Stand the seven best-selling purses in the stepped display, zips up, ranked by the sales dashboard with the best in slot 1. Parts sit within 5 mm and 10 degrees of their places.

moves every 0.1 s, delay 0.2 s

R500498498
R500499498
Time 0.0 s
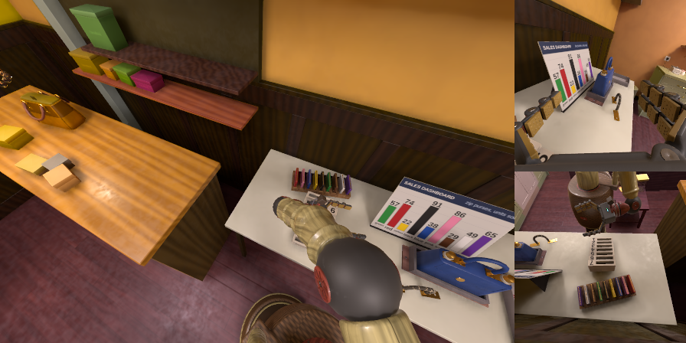C554 R594669310598513486490472405132e537580254

hold
R500499499e499500505
Re499499507
Re498497508
Re498497508
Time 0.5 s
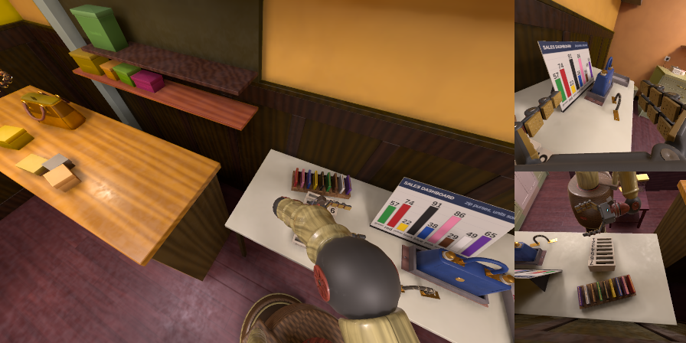C554 R593670311598513486490472405132e537581254

Re498497508
Re498498508
Re498498507
R500499498e499499506
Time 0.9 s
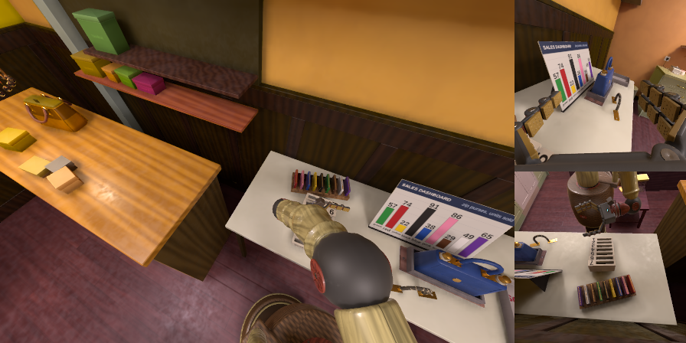C554 R593674311598513486490472405132e537583257

Re499500505
Re499500504
Re499500503
hold
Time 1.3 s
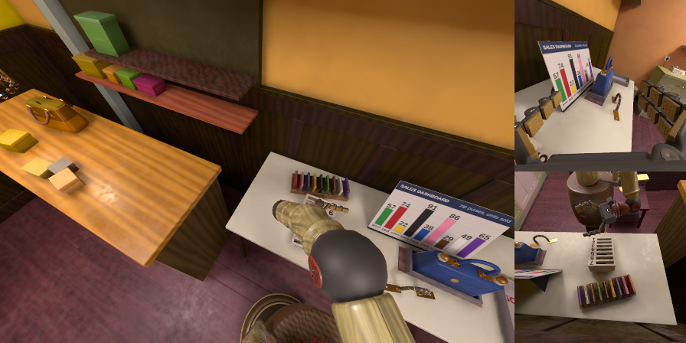C554 R593677310598513486490472405132e537584258

Re499501503
hold
Re499501503
hold
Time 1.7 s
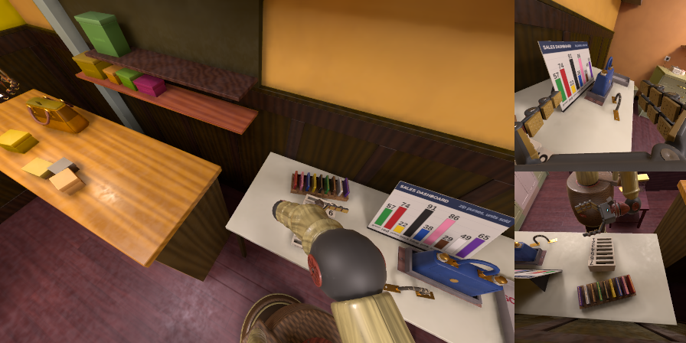C554 R593677310598513486490472405132e537584259

hold
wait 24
R500500506500499499460
R500502515499497498460
R501504519498493497460
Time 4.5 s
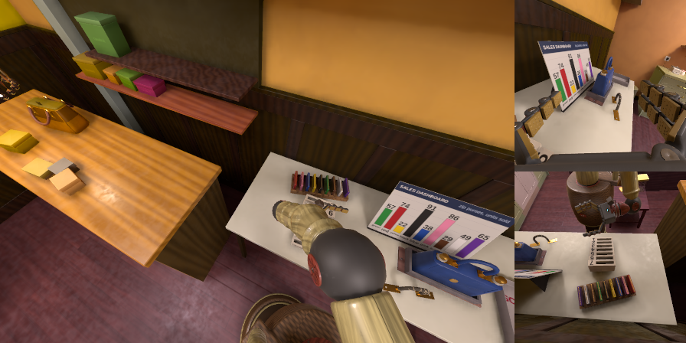C554 R593677311598513486490472405132e537584259

R501503520498489495500
R500502517498488494460
R500502515498488495460
R501502515499488495460
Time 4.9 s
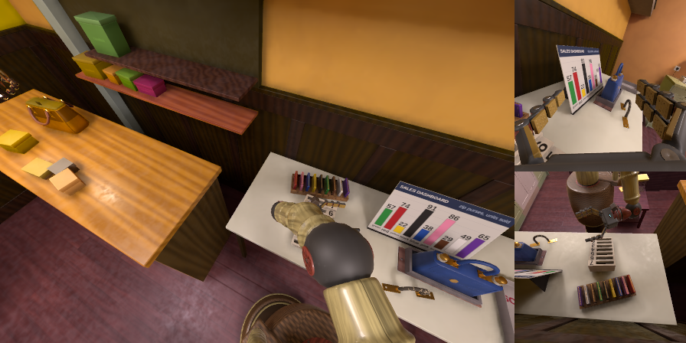C554 R594680319600507496499469405121e536588263

R501503515499488495460
R500503515499488496460
R500502515499488497460
R500502515500488497460
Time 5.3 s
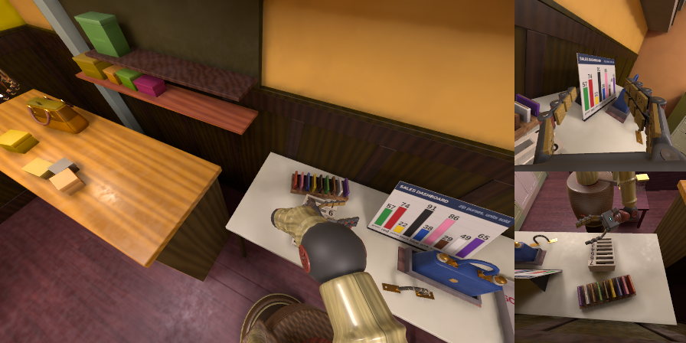C554 R594682327599499514513466407085e535592265

R500502515500488497460
R500502515500489498461
R500502515501489499500
R500503515501489500500
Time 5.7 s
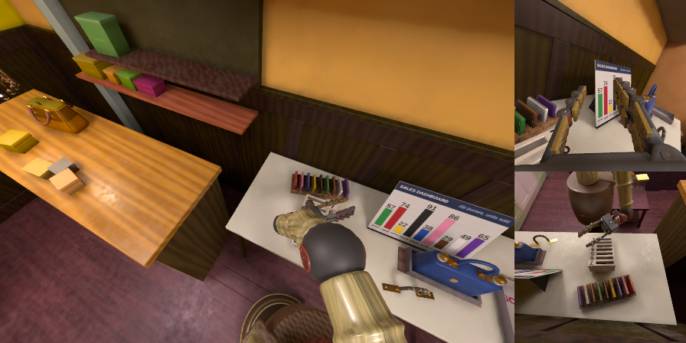C554 R594683334595495531527465410048e536594265

R500503515500490500500
R500502515500490501500
R500503515500490502500
R500503514500491503500
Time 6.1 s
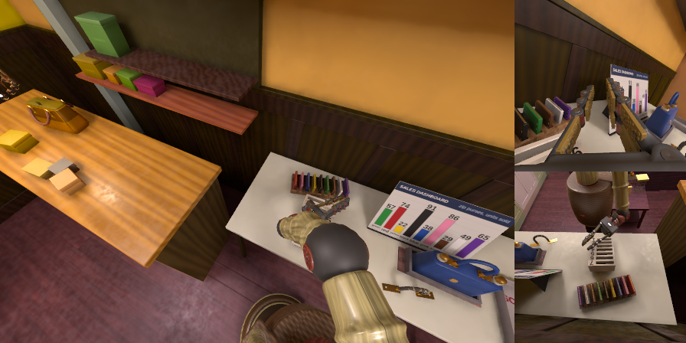C554 R593685342589495545540465415023e538595265

R500503514499491503500
R500502515499491504500
R500502515499491505500
R500503515498492506500
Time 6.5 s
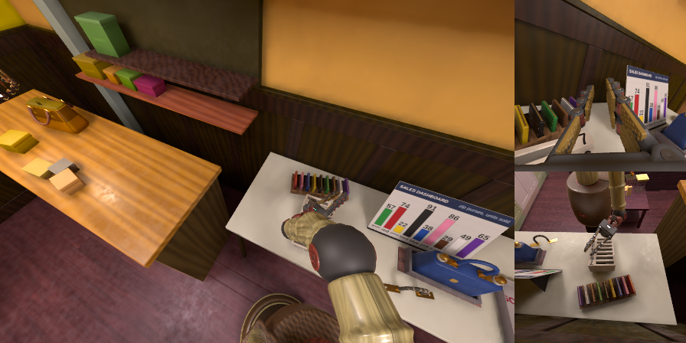C554 R593687349582499557553466422023e540594265

R500503515497492506500
R500502515497492507500
R500503514497493508500
R500503514496493508500
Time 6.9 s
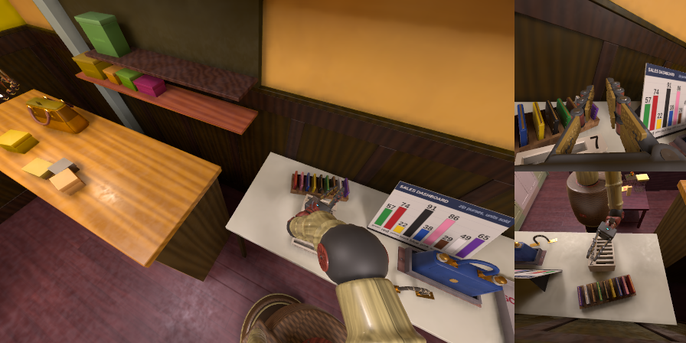C554 R593689356575507566565469430023e543591263

R500503515495493509500
R499503515494493509500
R500503515494493510500
R500503515493493510500
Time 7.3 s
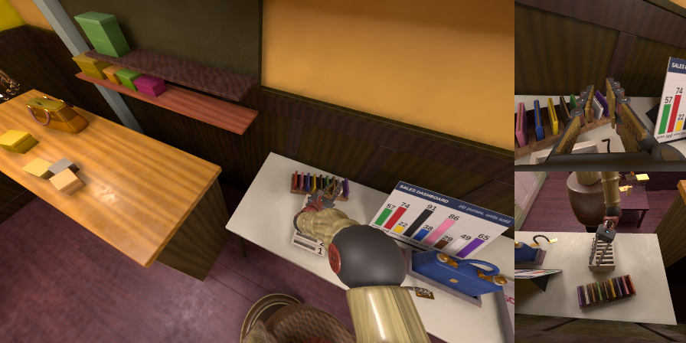C554 R593692364566521572575474439023e546587261

R500504514492494510500
R499504514491494510500
R499504514491494511500
R499504514490493511500
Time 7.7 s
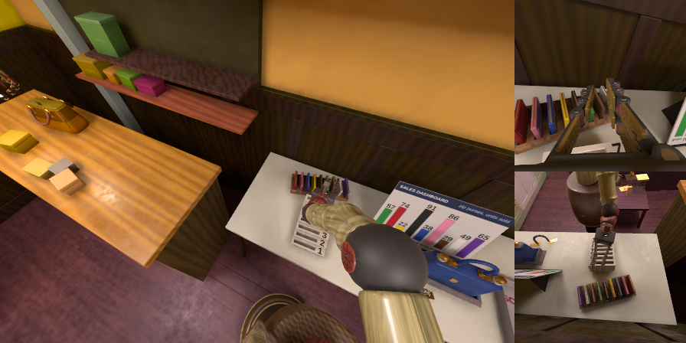C554 R593694371555538575584479449023e550582260

R499504514489493510500
R499504514489494510500
R499505513488494511500
R499505513488493511500
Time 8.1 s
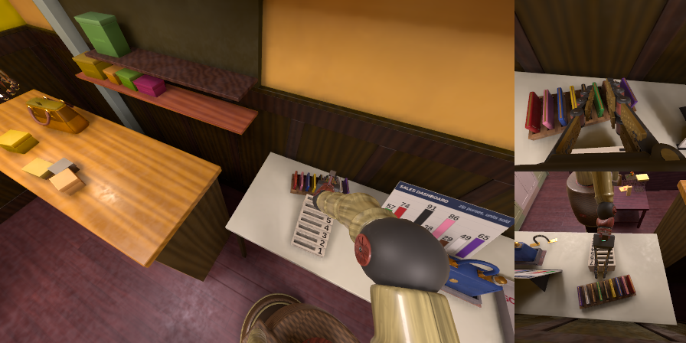C554 R592697377541557572591485461023e554577261

R499506512488493510500
R500506510488494508500
R500504509490494507500
R499504509491495507500
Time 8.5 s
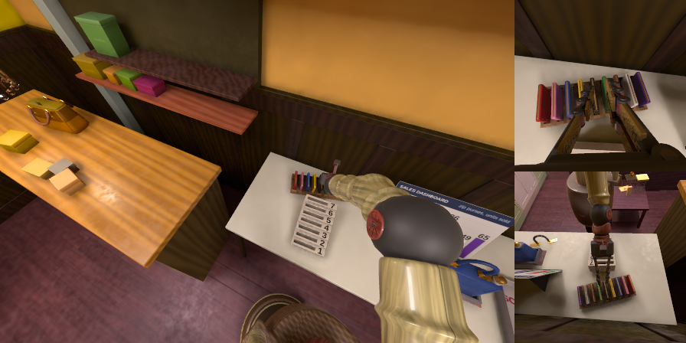C554 R592700383524574562596493472023e559573268

R498504510493495506500
R498508508493495505500
R500512508492496505500e511512525
R501513510493497503500
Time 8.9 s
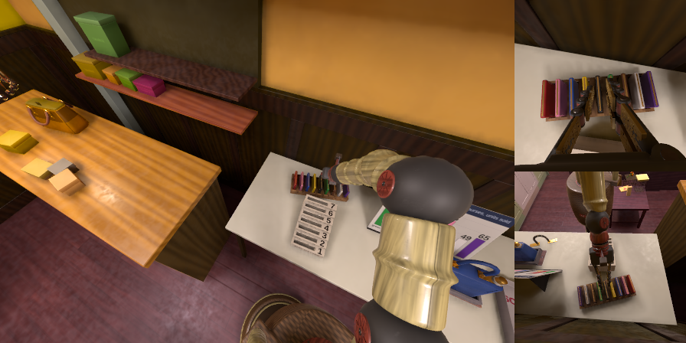C554 R591703387514583554598498479023e565566281

R502516503
R506505504497500500500
hold
R501498499
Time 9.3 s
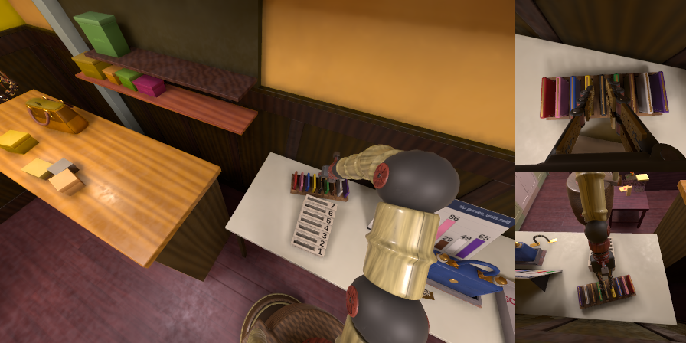C554 R591709390509587548598500483023e567569287

hold
hold
R500498499
hold
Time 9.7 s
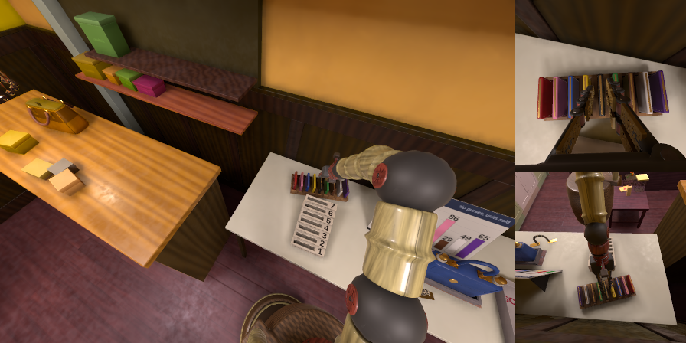C554 R592710390509587548598500482023e568570288

R500497498
R500496497
hold
hold
hold
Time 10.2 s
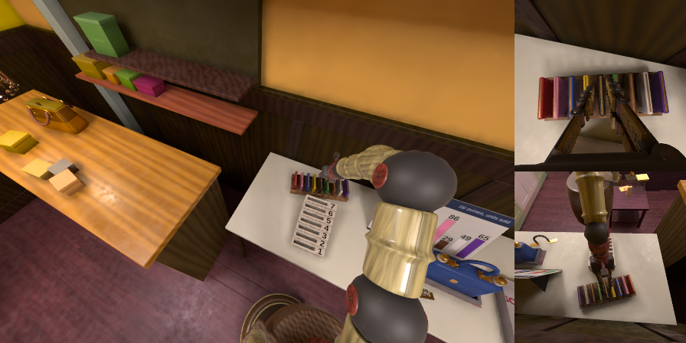C554 R591709390509587548598500482023e568570288

R501503498
R502509497501499500500
R502516496502499500500
R502518496
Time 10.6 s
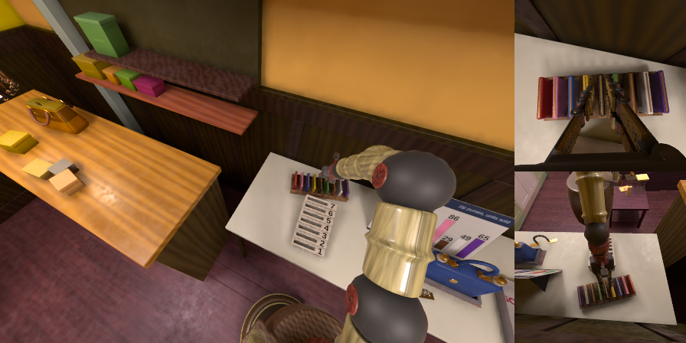C554 R592711390509587548598500483023e568571288

R501520495502499500500
R500519496
R500515495501500500487
R499511496
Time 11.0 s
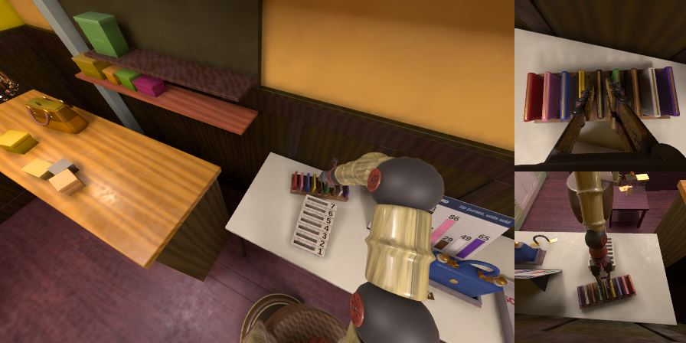C554 R592719389508586550599500484023e569577290

R500505498
R500502497
hold
hold
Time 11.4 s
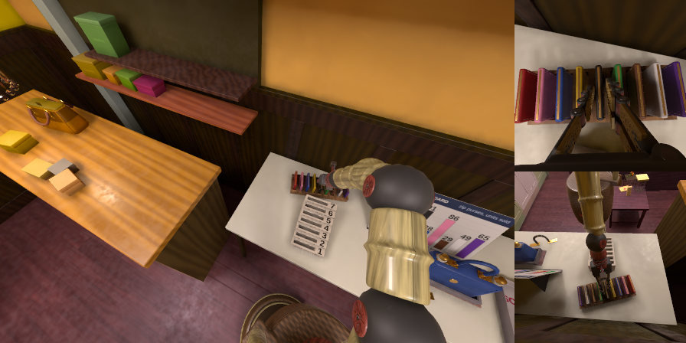C554 R592723389508586550599500483019e569582290

R500499497500500500496
hold
hold
hold
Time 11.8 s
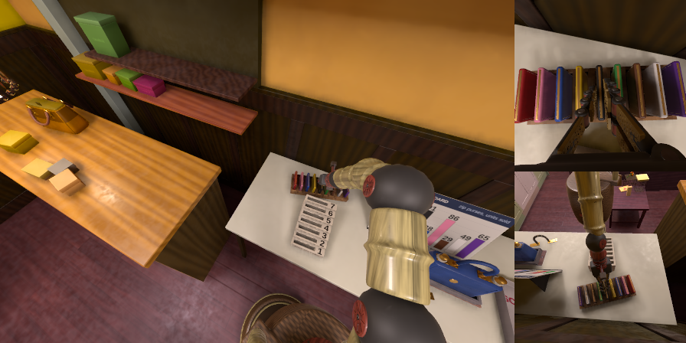C554 R592723389508586550599500483012e569582290

hold
R499499496
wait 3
R500490496
R500479497
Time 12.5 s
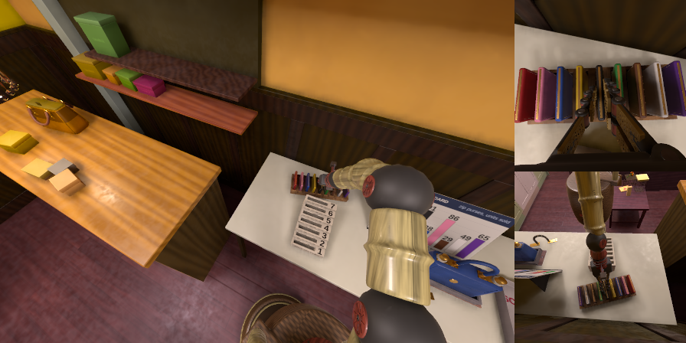C554 R592723389508586550599500483012e569582290

R500463497500499500500
R499453494500497500500
R496452485499492500500
R492458474498486500500
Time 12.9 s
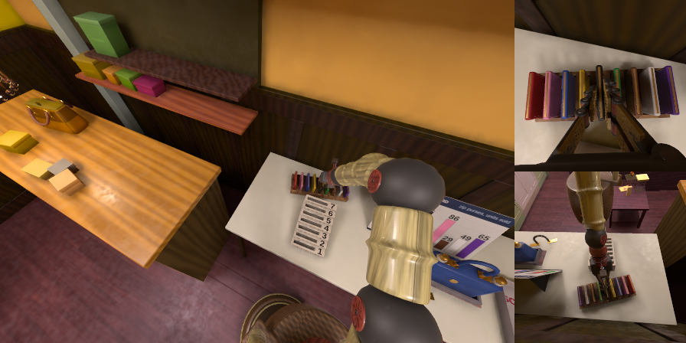C554 R592715389508586550599500484012e569574288

R487469464497482501500
R484481457497481501500
R483491455498481500500
R482496454498480500500
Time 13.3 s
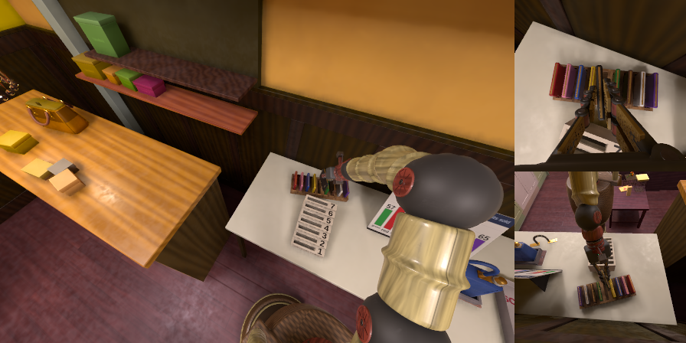C554 R588698380499587549600500502012e568560277

R482498453498480500500
R482497453498480500500
R482497453499480500500
R482497453499480500500
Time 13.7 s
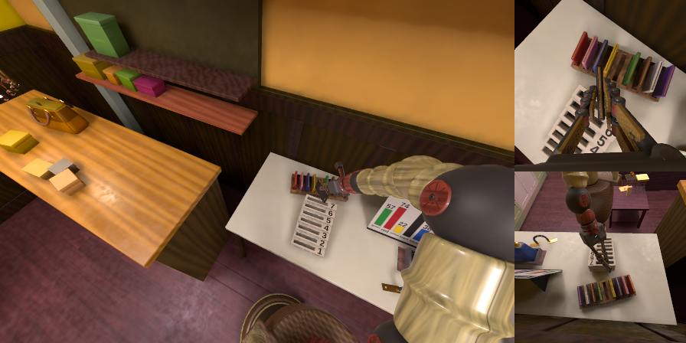C554 R581696361486589544595499530012e568553266

R482497453500481501500
R482497454500481501500
R482498454501480501500
R482498453501480501500
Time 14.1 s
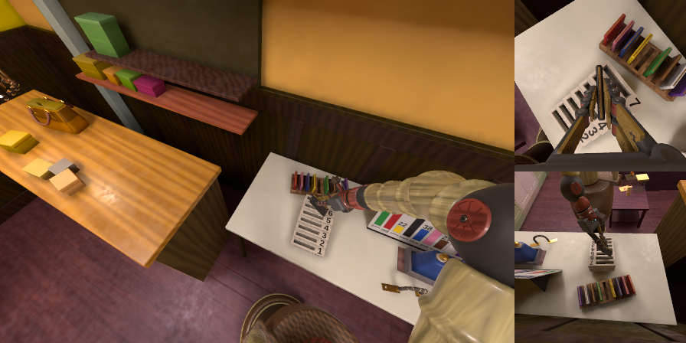C554 R573695341475589538583500556012e567548257

R482499453501480502500
R482501454501480502500
R484512458501481503500
R486524464501482503500
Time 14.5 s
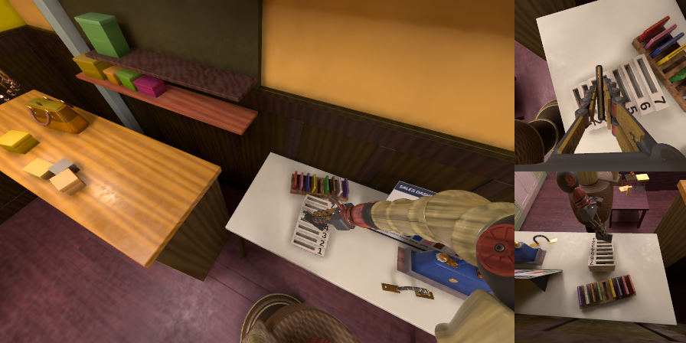C554 R565695322463588531563499578012e567546249

R491532475501486502500
R496532486500492501500
R498524493
R499514496
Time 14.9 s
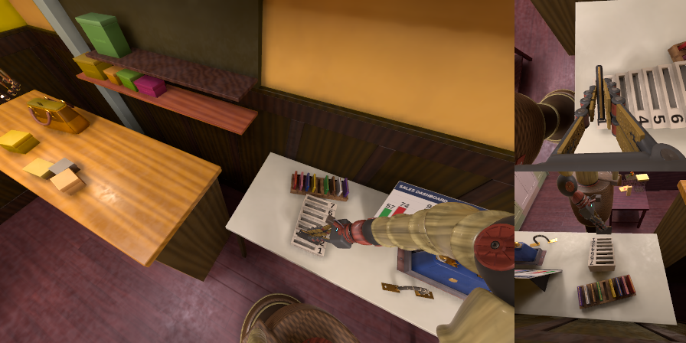C554 R560704307454586522541500591012e571550253

R499505497
hold
hold
hold
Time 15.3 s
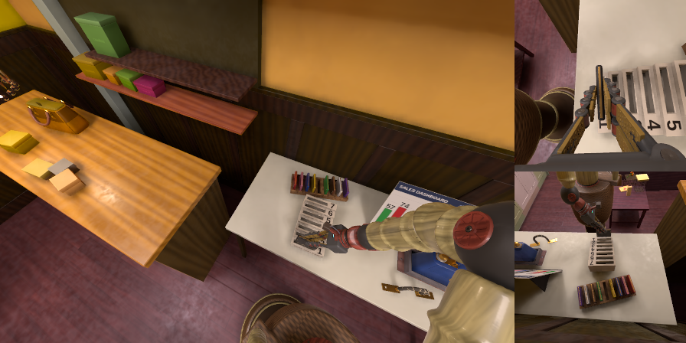C554 R559712305453586520539500592012e574556257

hold
hold
R500498499
R500497500
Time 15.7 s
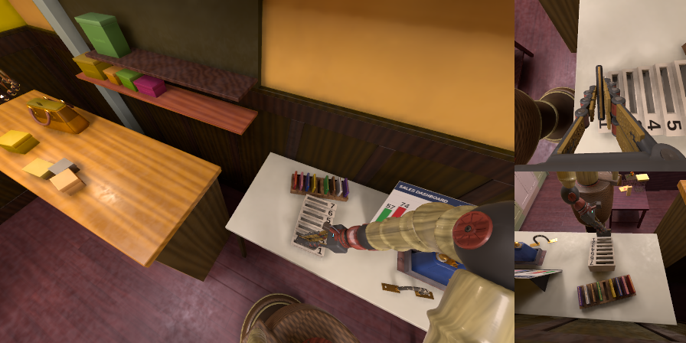C554 R559712306453586520539500592012e574556257

hold
hold
hold
R500505500
R501512501
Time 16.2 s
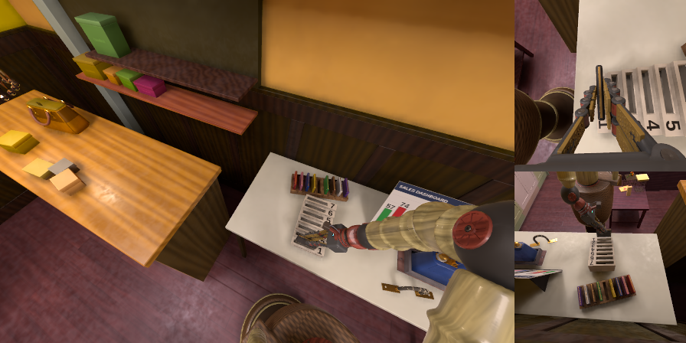C554 R559712306453586520539500592012e574555257

R501515501501499500500
R501514500
R500513498
R500512498
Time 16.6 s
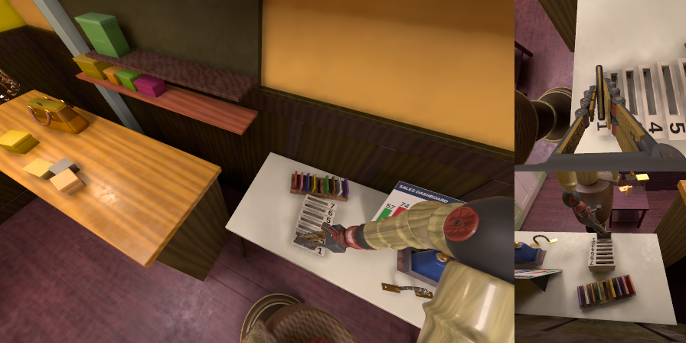C554 R559716307452586520538500592012e575559261

R500510498
R500508499
R500504499
hold
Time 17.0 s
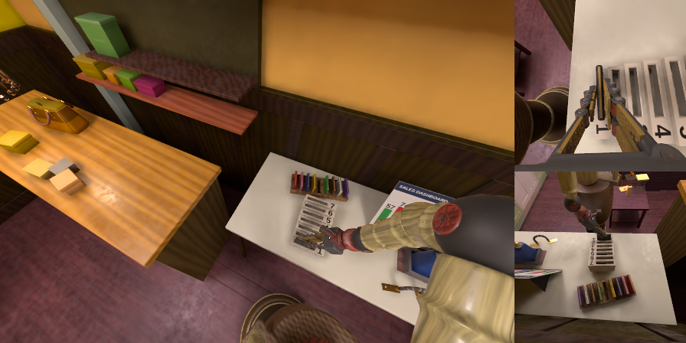C554 R559723307452586520538500592012e577564264

hold
R500498499
hold
hold
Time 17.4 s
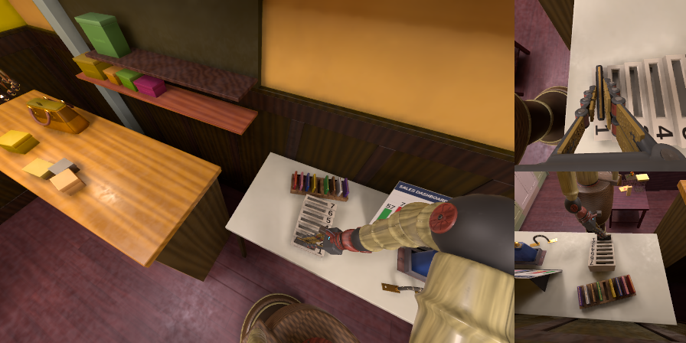C554 R559724307453586520538499592012e578565265

hold
R500499498500500500511
R500497497
R500486498
R500473500500501500500
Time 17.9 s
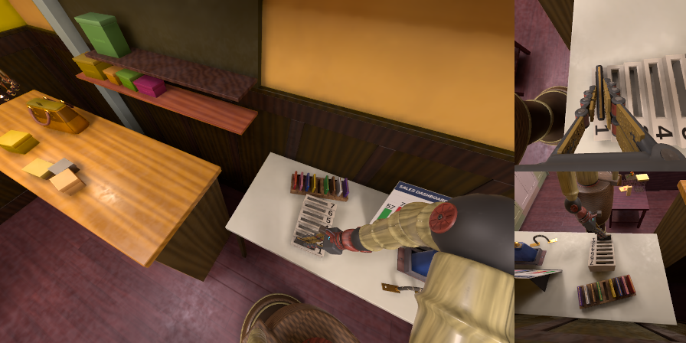C554 R559724307453586520538500592012e577565265

R501462509500505500500
R501460518500510501500
R502470529501514501500
R503484537501517501500
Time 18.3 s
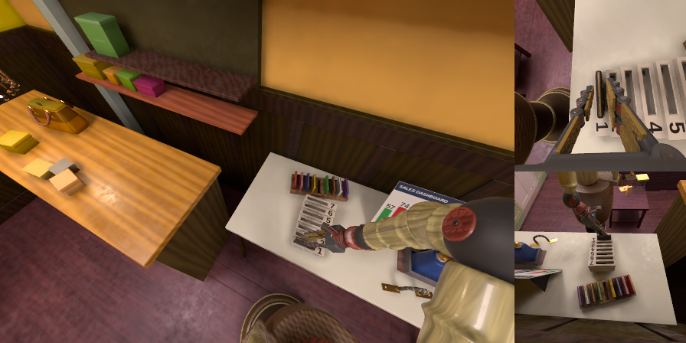C554 R559714308453586522541500591023e574558259

R503494541501519501500
R503498541501520501500
R503499541502520500500
R504498540502520500500
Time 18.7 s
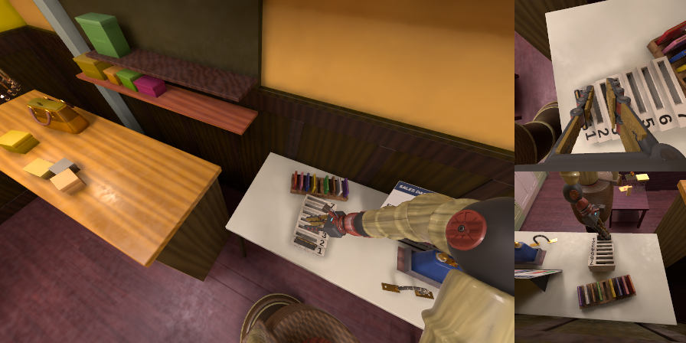C554 R560706324459585533562500578023e570554258

R504498540502520500500
R504499541502519500500
R504500540501519500500
R504499540501520500500
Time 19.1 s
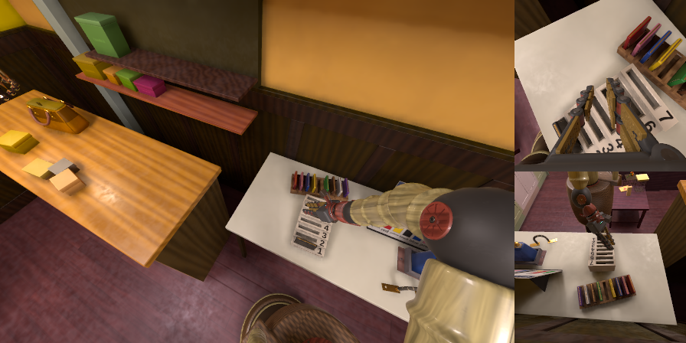C554 R562706342470584545582499557023e566556262

R504499541502520500500
R503498540502520500500
R504499540502520500500
R504499540502520500500
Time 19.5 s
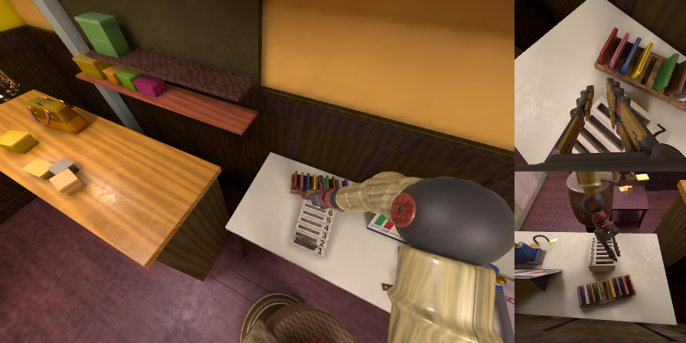C554 R563706361484584552595499531023e561561268

R504500540502520500500
R504502539501519500500
R503506537501516500500
R503509533501512500500
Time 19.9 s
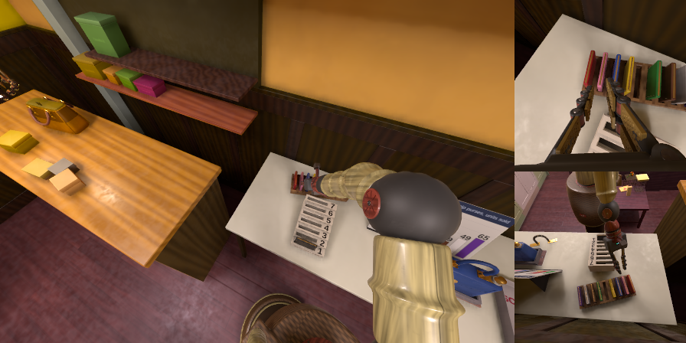C554 R565707379500583556600499502023e556567275

R502510520501507500500
R502508509
hold
R501499498
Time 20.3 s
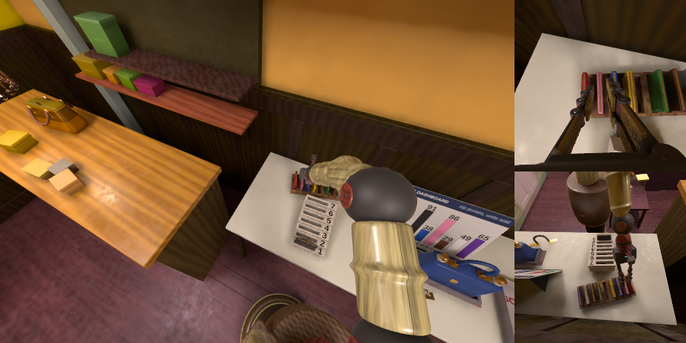C554 R566711392509583556599500483023e553575283

hold
hold
hold
hold
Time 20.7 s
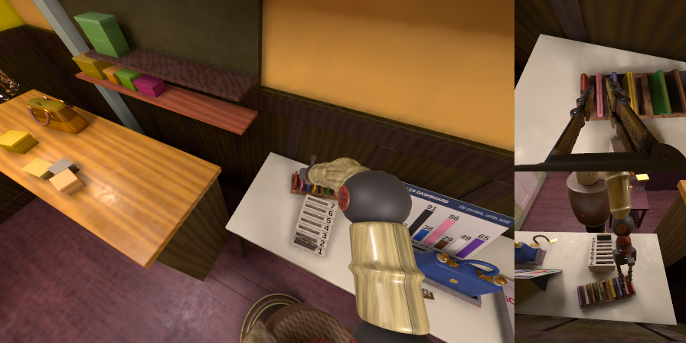C554 R566712393510582556599500483023e553578283

hold
hold
hold
hold
R499506498
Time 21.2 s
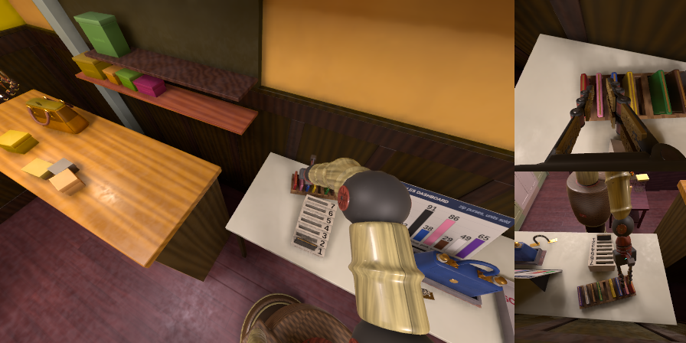C554 R566712393510582556599500483023e553578283

R498513499
R498519499
R499519499501499500486
R500516497
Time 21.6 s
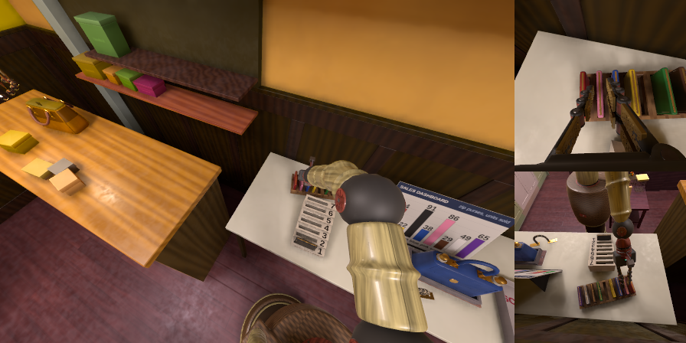C554 R566717394510582556599500483023e553581284

R500508497
R500502498
hold
hold
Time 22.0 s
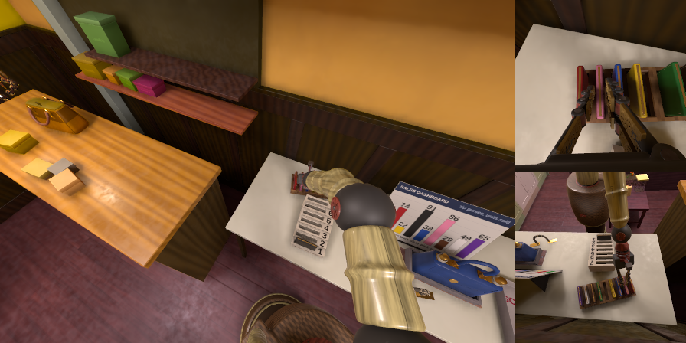C554 R565723393509582557599500484017e553588283

hold
hold
R500490498500500500496
R500479498
R500463499
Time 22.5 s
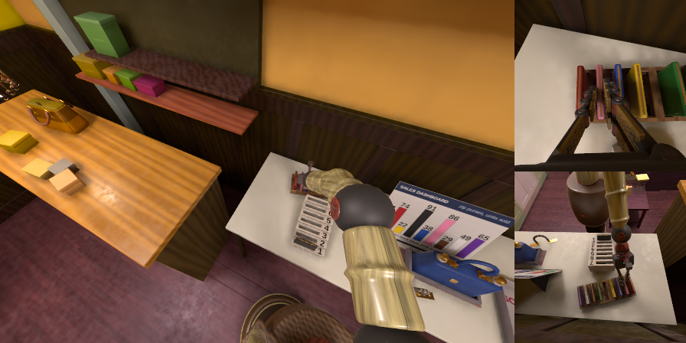C554 R566723394509582557599500484012e553589283

R499453495500497500500
R499452488502491500500
R500460479502485500500
R500471469503482500500
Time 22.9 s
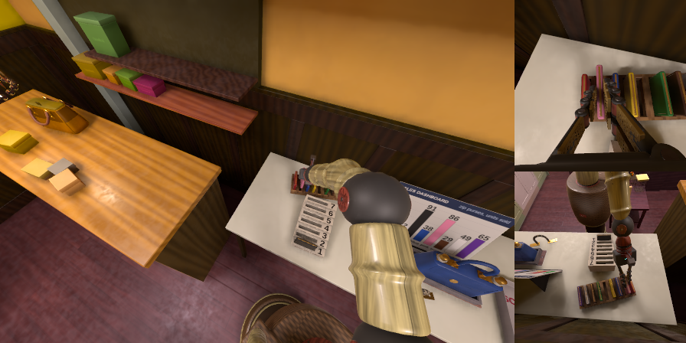C554 R565710393508582557599500486012e553575282

R498481461503481500500
R497490457502481500500
R498493456502481501500
R498498456501481501500
